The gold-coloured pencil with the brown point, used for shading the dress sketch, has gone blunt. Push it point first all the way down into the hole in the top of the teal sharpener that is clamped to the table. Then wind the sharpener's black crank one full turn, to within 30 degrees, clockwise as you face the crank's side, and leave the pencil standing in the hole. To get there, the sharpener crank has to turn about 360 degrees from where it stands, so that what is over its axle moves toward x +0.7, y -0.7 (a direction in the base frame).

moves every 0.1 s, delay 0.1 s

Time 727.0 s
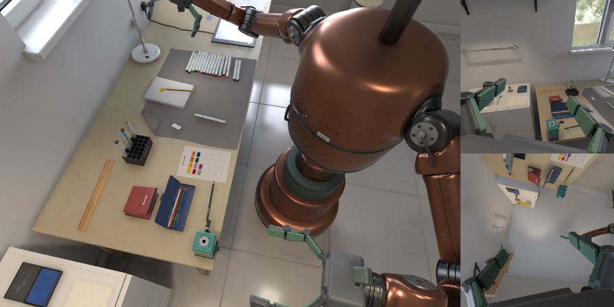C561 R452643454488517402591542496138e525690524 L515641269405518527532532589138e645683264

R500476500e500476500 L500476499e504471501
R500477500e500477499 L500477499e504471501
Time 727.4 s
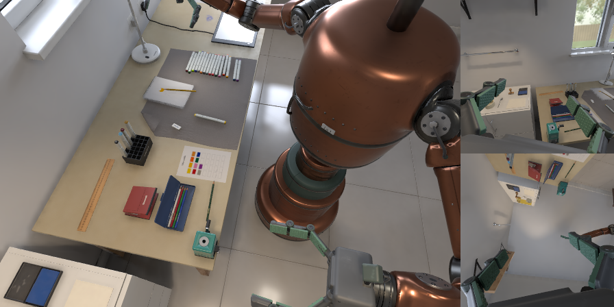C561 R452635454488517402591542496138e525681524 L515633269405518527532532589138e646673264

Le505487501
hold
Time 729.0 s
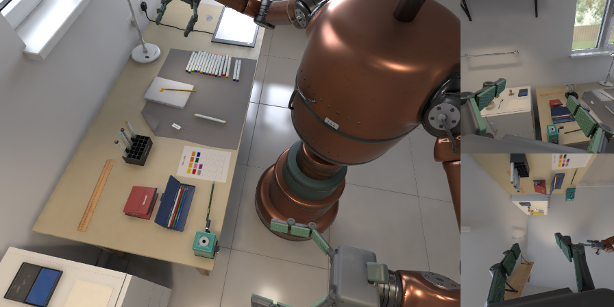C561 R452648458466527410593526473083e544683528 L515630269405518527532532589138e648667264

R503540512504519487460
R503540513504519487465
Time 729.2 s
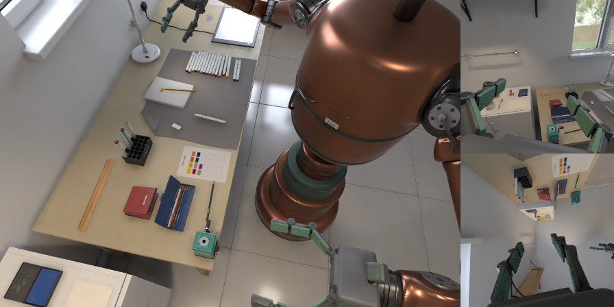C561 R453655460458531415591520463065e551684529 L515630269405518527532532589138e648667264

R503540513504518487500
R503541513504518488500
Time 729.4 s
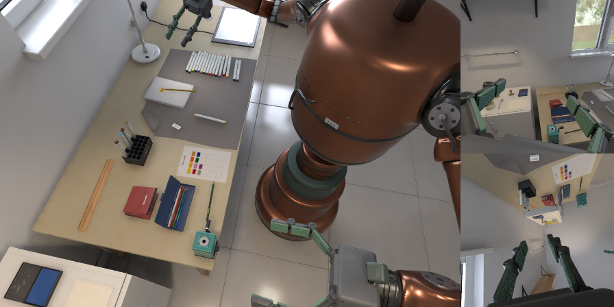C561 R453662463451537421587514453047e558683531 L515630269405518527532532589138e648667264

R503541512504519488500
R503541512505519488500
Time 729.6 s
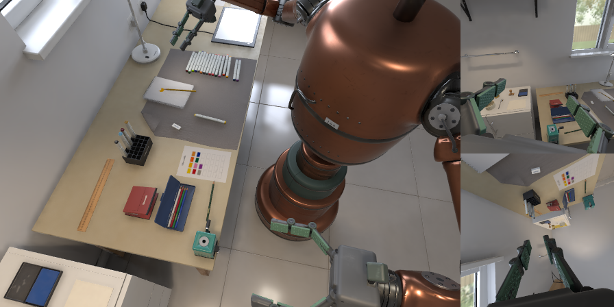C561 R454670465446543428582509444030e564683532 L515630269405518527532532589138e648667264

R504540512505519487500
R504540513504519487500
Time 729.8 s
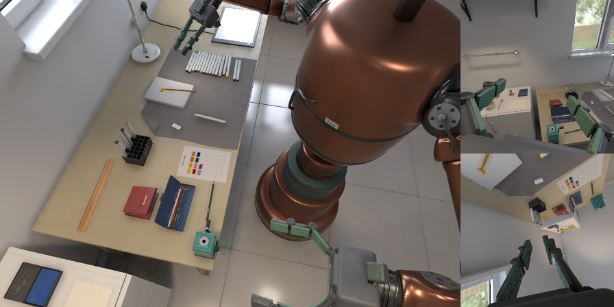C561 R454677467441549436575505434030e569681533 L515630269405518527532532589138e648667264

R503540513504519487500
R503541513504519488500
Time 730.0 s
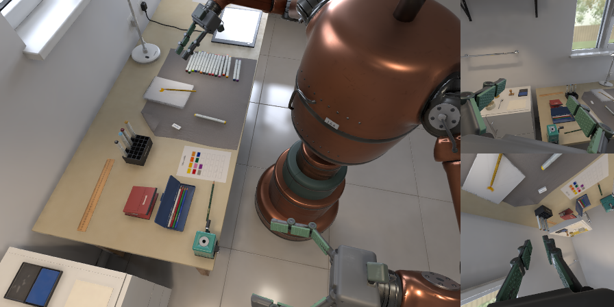C561 R455684469438555444567501426030e572679534 L515630269405518527532532589138e648667264

R503540513504518488500
R504541513504519487500e499501500
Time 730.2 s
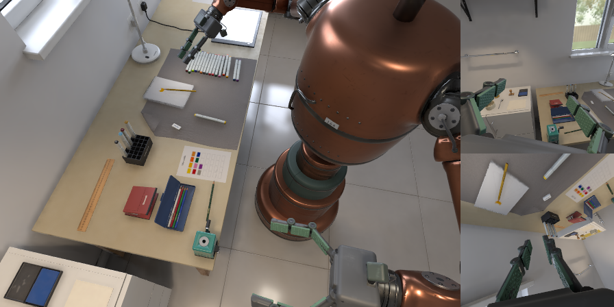C561 R455692471436561453558498419030e573678535 L515630269405518527532532589138e648667264

R504540513504519487500
R504540512504519487500
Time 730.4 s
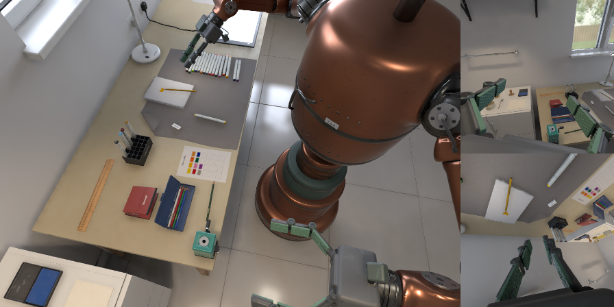C561 R456699474436567461549496413030e574678535 L515630269405518527532532589138e648667264

R504540512504519487500
R504540512504519487500
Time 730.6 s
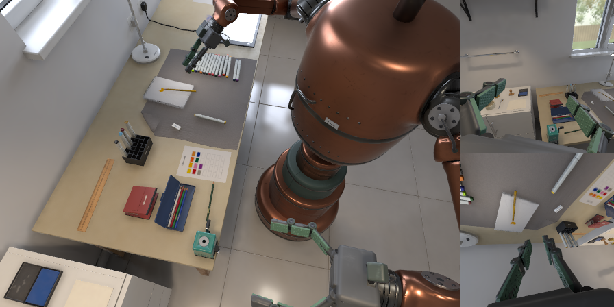C561 R456706476438573470538494407030e573679535 L515630269405518527532532589138e648667264

R504540513505519487500
R504540513505519487500
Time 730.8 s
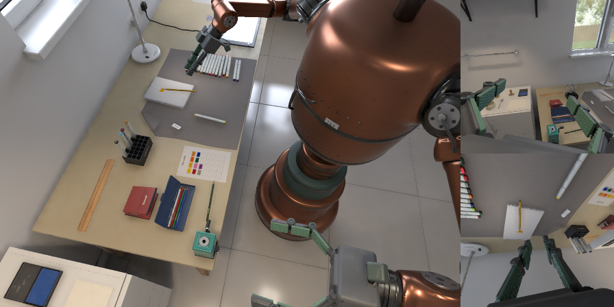C561 R457714478441578479526494404030e570680534 L515630269405518527532532589138e648667264

R503540512504518488500
R502541510504517489500 L500500500
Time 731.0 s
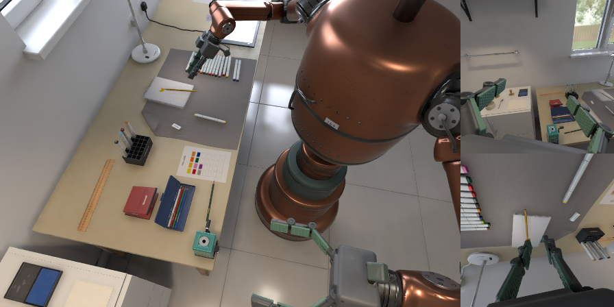C561 R458721480445583488514495401030e567682532 L515630269405518527532532589138e648667264

R500541508503514490500
R498538506503511492500
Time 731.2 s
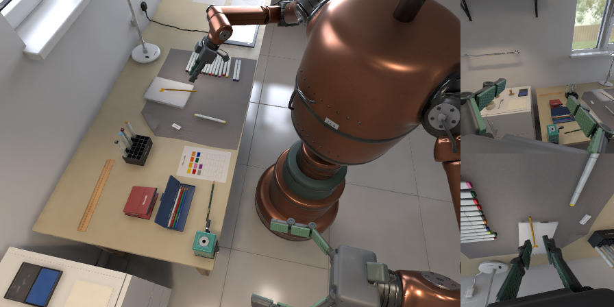C561 R458728482450587496503497400030e564685531 L515630269405518527532532589138e648667264

R497531504502508495500
R497523502501505497500
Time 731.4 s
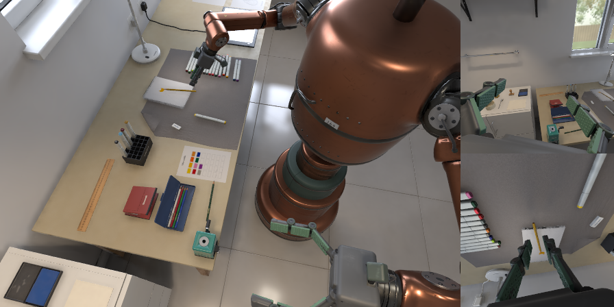C561 R458735483455589501496499400030e562687528 L515630269405518527532532589138e648667264

R498514501
R499507500500501499500
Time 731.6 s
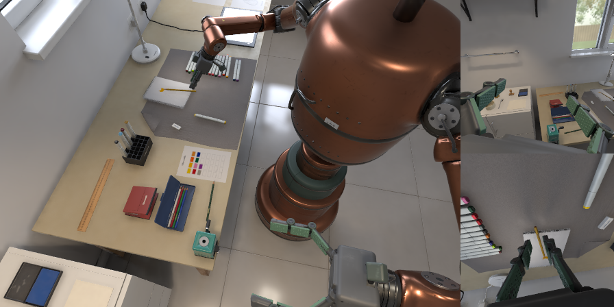C561 R457740484457590503492500400030e560689527 L515630269405518527532532589138e648667264

hold
hold
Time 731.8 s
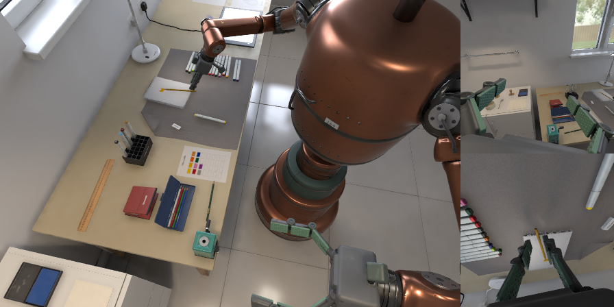C561 R457742484457590503491500400030e560690526 L515630269405518527532532589138e648667264

hold
R501505499500500500494
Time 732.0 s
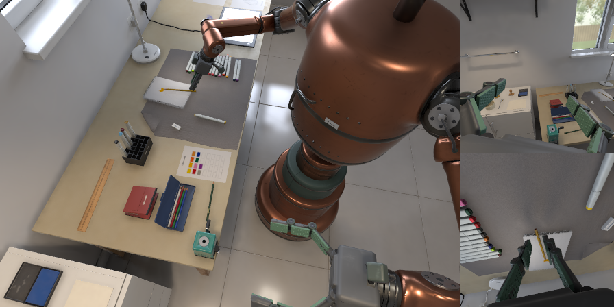C561 R457742484458591504491500400030e560690526 L515630269405518527532532589138e648667264

R502512499
R502518498
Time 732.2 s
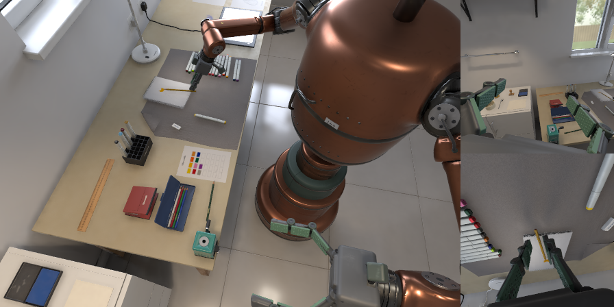C561 R457743484458591504491500400029e560690526 L515630269405518527532532589138e648667264

R502520499
R501517499
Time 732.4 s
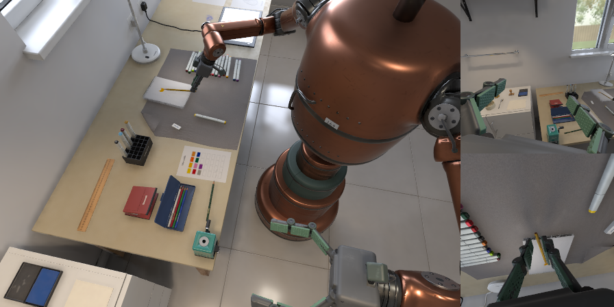C561 R457745483458591504491500400024e561691525 L515630269405518527532532589138e648667264

R501513500
R500508500
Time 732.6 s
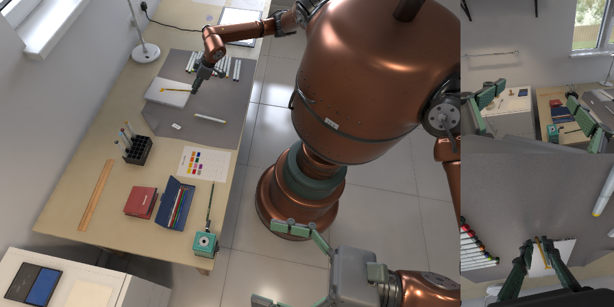C561 R457749483458591504491500400024e561692524 L515630269405518527532532589138e648667264

hold
hold
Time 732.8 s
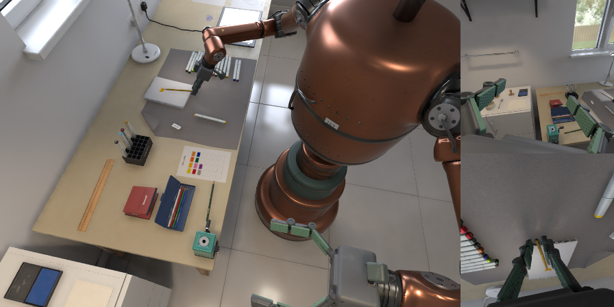C561 R457751483458591504491500400024e562692524 L515630269405518527532532589138e648667264

R500499500500500500476
hold
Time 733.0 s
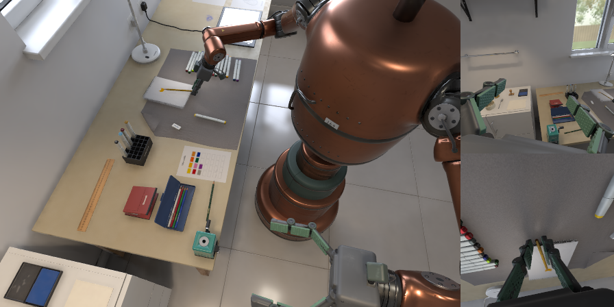C561 R457751483458591504491500400024e562693524 L515630269405518527532532589138e648667264

hold
hold
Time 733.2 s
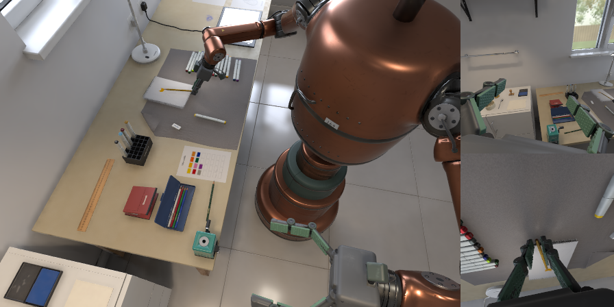C561 R457751483458591504491500400016e562693524 L515630269405518527532532589138e648667264

hold
hold
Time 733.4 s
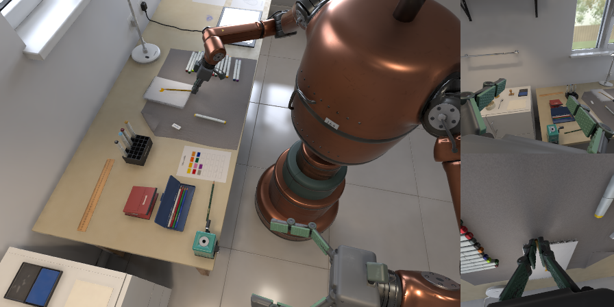C561 R457751483458591504491500400008e562692524 L515630269405518527532532589138e648667264

hold
hold
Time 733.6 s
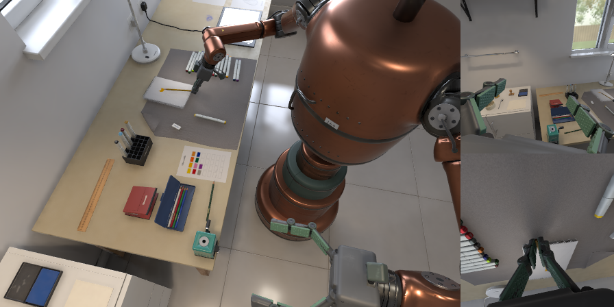C561 R457751483458591504491500400007e562692524 L515630269405518527532532589138e648667264

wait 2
R500495500
R500489499
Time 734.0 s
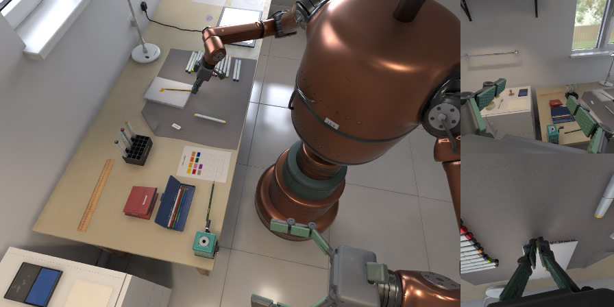C561 R457751483458591504491500400007e562692524 L515630269405518527532532589138e648667264

R500480495499501499500
R500473488497502498500e488499499
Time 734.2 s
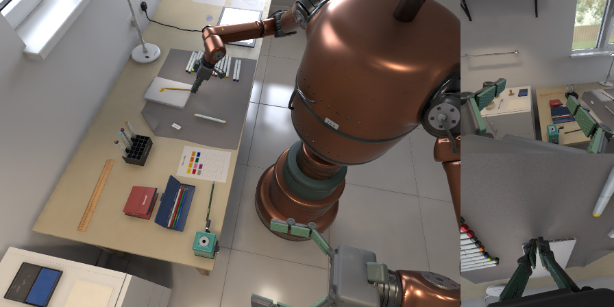C561 R457748483458591504491500400007e561692524 L515630269405518527532532589138e648667264

R498466477495505496500e478503494
R498463467492507494500
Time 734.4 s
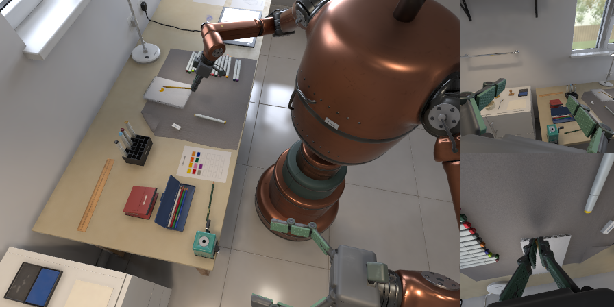C561 R457743481459591502489498401007e560692525 L515630269405518527532532589138e648667264

R497462457490509492500
R497464450489511491500
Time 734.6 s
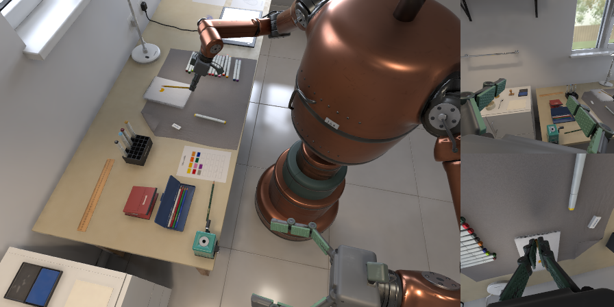C561 R457737474462593500485493401007e555692523 L515630269405518527532532589138e648667264

R497465446488511491500e447498484
R498465444487512491500e444484493
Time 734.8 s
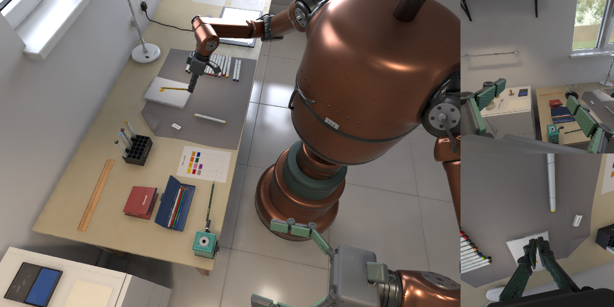C561 R457730465467594495477487403007e547694519 L515630269405518527532532589138e648667264

R499466445487512490500e445474498
R499467445486512490500e448475494
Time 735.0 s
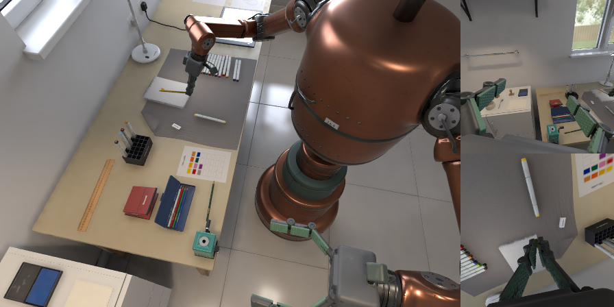C561 R456724455472595491469482407007e537692517 L515630269405518527532532589138e648667264

R500468444486511490500e451474492
R500469443486511490500e455478488
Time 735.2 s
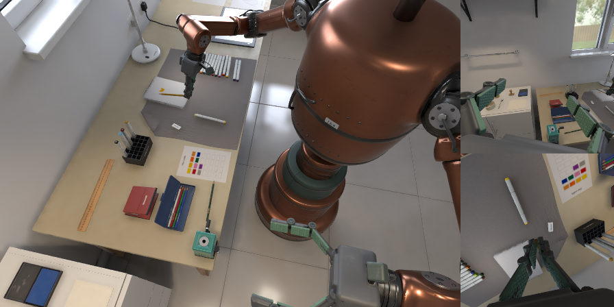C561 R456718446477596485461477411007e528688517 L515630269405518527532532589138e648667264

R501470443486512490500e458479486
R502471443486512490500e463490477
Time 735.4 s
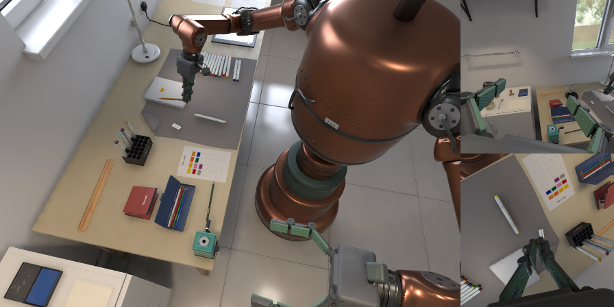C561 R456713436481596479454473416007e519683515 L515630269405518527532532589138e648667264

R503472442486512490500e467494475
R504473441486512490500e470497472
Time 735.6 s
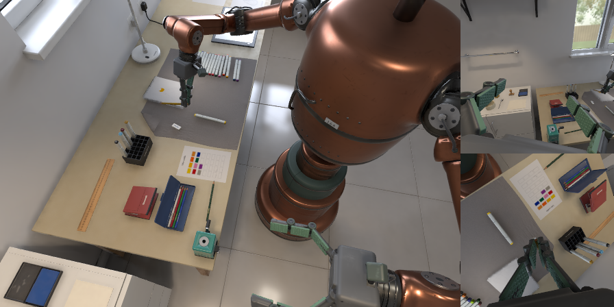C561 R457708426485595473446469422007e512680511 L515630269405518527532532589138e648667264

R504475440486513490500e474502468
R505476440485513490500e479510463
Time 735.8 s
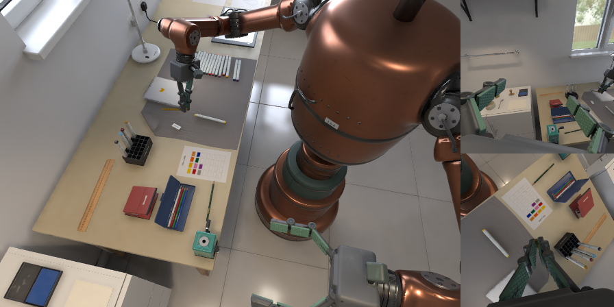C561 R457703415489593466438467429007e506680506 L515630269405518527532532589138e648667264

R505477439485513490500e483516459
R506478438485513490500e486518456
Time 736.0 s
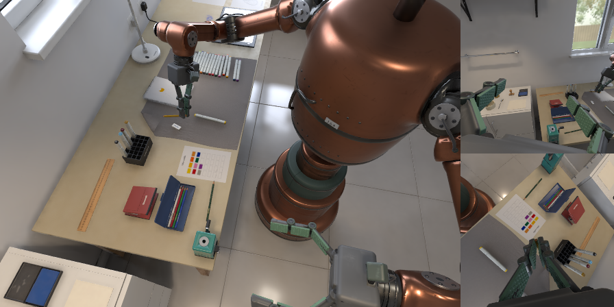C561 R458699405492591459430465437007e502681500 L515630269405518527532532589138e648667264

R508480436485513490500
R509482436485513490500
